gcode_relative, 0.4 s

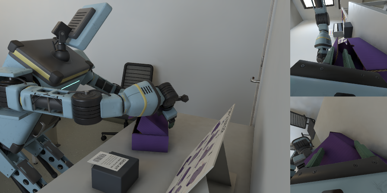R 627 28 103, -8 68 -73, 62 -53 -57, 96. L 486 37 126, 12 -99 0, 31 4 -95, 28. Base. Camera 733 -1002 510, -18 94 -29, 98 20 4

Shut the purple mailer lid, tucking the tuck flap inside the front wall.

T1 G91 G1 X0.0 Y0.0 Z0.0 A0.0 B0.0 C0.0 S96.0
T2 G91 G1 X0.0 Y-1.4 Z-4.8 A-4.2 B32.1 C3.2 S28.0
